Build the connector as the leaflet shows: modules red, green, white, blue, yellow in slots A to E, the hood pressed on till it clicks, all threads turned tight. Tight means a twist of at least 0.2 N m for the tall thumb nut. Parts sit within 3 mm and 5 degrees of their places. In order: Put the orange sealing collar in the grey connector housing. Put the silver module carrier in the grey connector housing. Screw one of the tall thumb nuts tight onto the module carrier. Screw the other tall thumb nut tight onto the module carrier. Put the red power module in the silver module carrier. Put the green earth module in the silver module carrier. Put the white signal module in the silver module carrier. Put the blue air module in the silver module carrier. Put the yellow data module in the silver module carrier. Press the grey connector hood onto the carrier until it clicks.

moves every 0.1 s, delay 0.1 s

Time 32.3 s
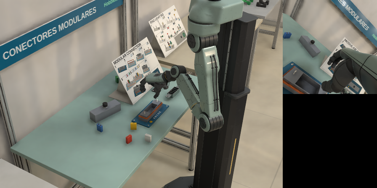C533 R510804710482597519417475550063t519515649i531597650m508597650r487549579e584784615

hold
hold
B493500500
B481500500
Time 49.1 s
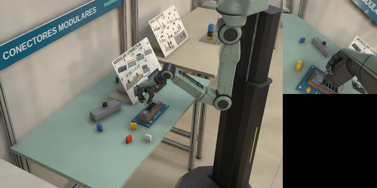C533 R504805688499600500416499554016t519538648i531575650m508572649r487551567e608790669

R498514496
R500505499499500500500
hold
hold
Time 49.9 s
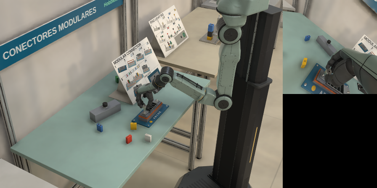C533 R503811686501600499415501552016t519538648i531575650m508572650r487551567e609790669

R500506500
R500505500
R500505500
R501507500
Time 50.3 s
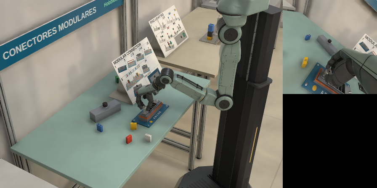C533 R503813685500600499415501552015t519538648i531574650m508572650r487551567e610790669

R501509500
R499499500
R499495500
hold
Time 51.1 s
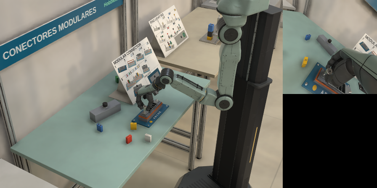C533 R503813685501600499415501552015t519539648i531574649m508572650r487551567e610790669

R500503500
R500505500
R500505500
R500504500
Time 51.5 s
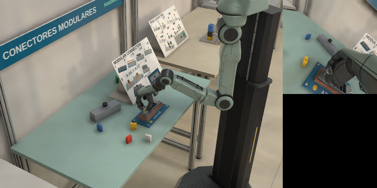C533 R503815685501600499415501552015t519539648i531574649m508572650r487551567e610790669

hold
hold
hold
R498500501t501506499i499495499m500499500
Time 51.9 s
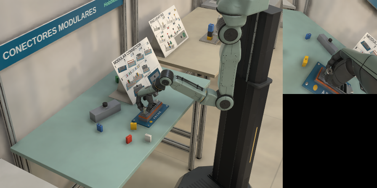C533 R503815685501600499415501552015t519539648i531574649m508572650r487551567e611790669

R495500502501500501500t500501500i500499500m500499500
R488500499t500499500i500501500m500501500
R481500496
R479500501t501503499i500502500m500502500
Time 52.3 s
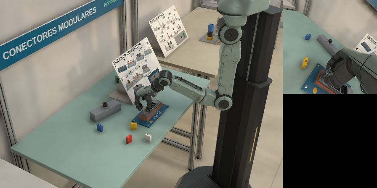C533 R500815685500600500415500552023t518531650i531575650m508572650r487551567e609790669

R481500509t500505499i500502500m500502500
R489500517t497503499i500504500m500504500
R499500520t495498499i500505500m500507500r500498505
R510500517t495495499r500499506
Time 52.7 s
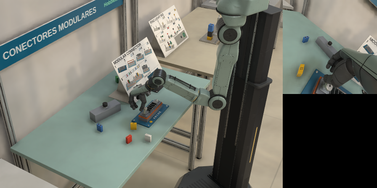C533 R493815689500600500415500552021t523537648i531578650m508576650r487551567e601790670

R517501510t495492500r500499507
R520502500t497490501r500499507
R518501492t500492501
R510500486t501495501r500499504
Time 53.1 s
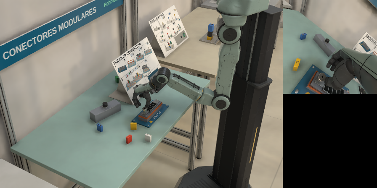C533 R500815692500600500415500552032t517530648i531581650m508581650r487549577e606790669

R501500483t502500501
R492501484t502503500
R485500490t502504500
R482500499t503505500
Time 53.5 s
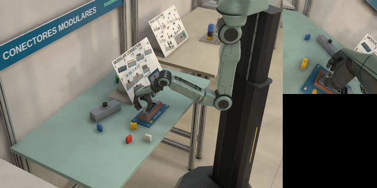C533 R500816685500600500415500552036t518526649i531581650m508581650r487548580e608790669

R482500508t502507499
R489500516t500510499
R497499521t497512498
R508500520t492510498
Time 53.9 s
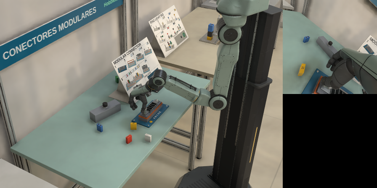C533 R494816688500600499415500552033t528529649i531581650m508581650r487548580e602790670

R517500515
R521501504t488497500
R520502493t492491502
R512502485t496488502
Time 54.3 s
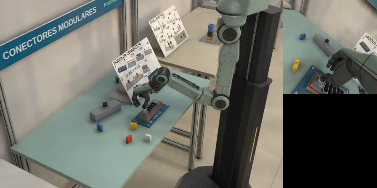C533 R500815692500600500415500552020t517542646i531581650m508581650r487548580e606790669

R502501482t499490502
R492501484t502494501
R485500490t504497501
R482500499t506501500
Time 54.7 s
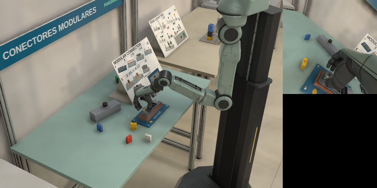C533 R500816685500600500415500552036t513526649i531581650m508581650r487548580e609790669

R482500508t506505500
R488500516t504510499
R495499521t500515499
R506500520t494517498
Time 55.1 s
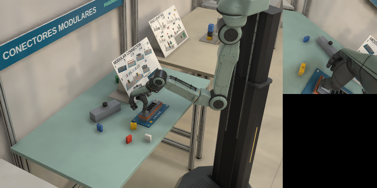C533 R494816688500600499415500552043t528519650i531581650m508581650r487548580e602790670

R516500517t488515498
R523501508t485505499
R522502495t488494501
R513502484t493489502
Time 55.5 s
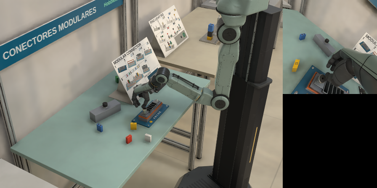C533 R499815693500600499415500553017t519545646i531581650m508581650r487548580e606790669

R502502480t497489502
R491502483t502491501
R484501490t506494501
R482500499t509499501
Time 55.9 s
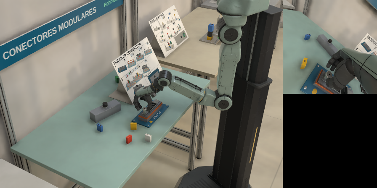C533 R500816686500600500415500552035t510526648i531581650m508581650r487548580e609790669

R482499507t509505500
R487500515t507511499
R495500521t502515498
R506500521t496517498
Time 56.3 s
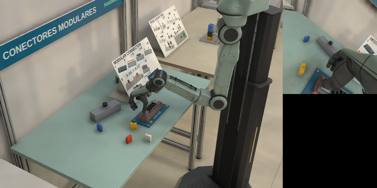C533 R494816688500600499415500552042t529520650i531581650m508581650r487548580e602790670

R516500516t492513498
R522501507
R522502496t487493502
R515503493t489486503
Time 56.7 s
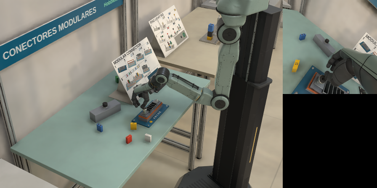C533 R499815693499600500415500553014t523548644i531581650m508581650r487548580e606790669

Rt493482504
Rt497487502
R499500501t502495501
Rt505500501
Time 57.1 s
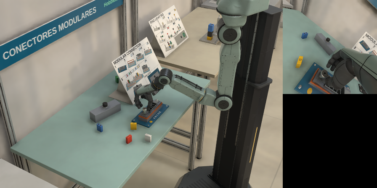C533 R502816691500600500415500552032t514529648i531581650m508581650r487548580e610790669

hold
hold
Rt501501500
R500500500
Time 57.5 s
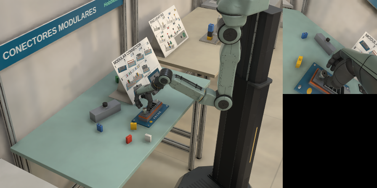C533 R502816691500600500415500552031t518530649i531581650m508581650r487548580e609790669

hold
Rt502501499
hold
R500500495
R500500487t502501500
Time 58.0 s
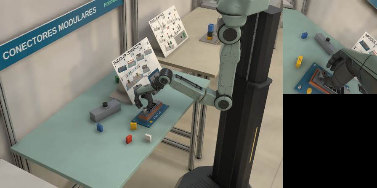C533 R502816691500600500415500552031t519531648i531581650m508581650r487548580e609790669

R495499483
R488499486
R482500494
R480500503t503506500
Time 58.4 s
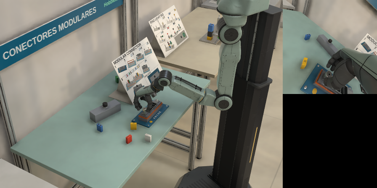C533 R500816686500600500415500552034t518527649i531581650m508581650r487548580e608790669

R484500512t502508499
R493500519t499510499
R503500520t494509498
R513500517t491505499
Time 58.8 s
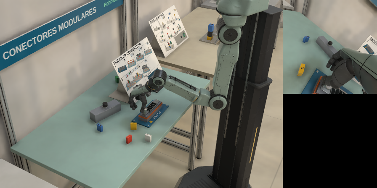C533 R493816688500600499415500552030t529531649i531581650m508581650r487548580e602790670

R520501509t489498500
R522502498t491493501
R516502488t494489502
R507501481t498490502
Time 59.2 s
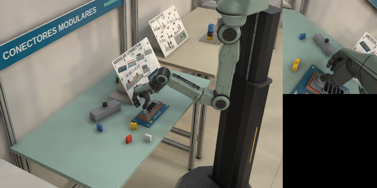C533 R500816693500600499415500552022t517540647i531581650m508581650r487548580e607790669

R496500482t500493501
R487500487t503496501
R483500495
R482500504t505503500
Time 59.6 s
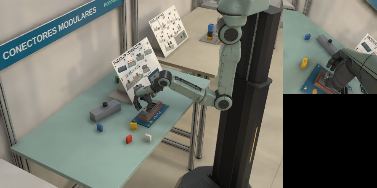C533 R500816685500600500415500552036t514526649i531581650m508581650r487548580e608790669

R485500512t505508499
R491500519t502513499
R501500521t497517498
R512500520t492518498
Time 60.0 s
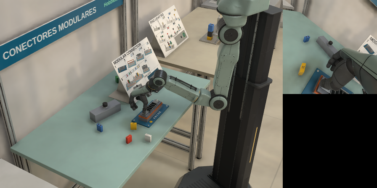C533 R494816688500600499415500552042t528519650i531581650m508581650r487548580e602790670

R520501514t486513498
R524501504t481504499
R520502492t484492501
R509502481t491488502
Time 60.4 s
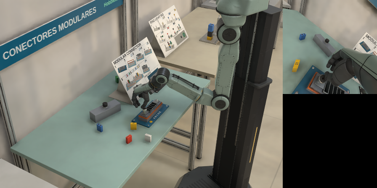C533 R499816693500600500415500553015t521546645i531581650m508581650r487548580e607790669

R502501481501495500500t496490502
R501501490500489500500t501492501
R502500497500485500500t504495501
R504500500500483500500t506498501
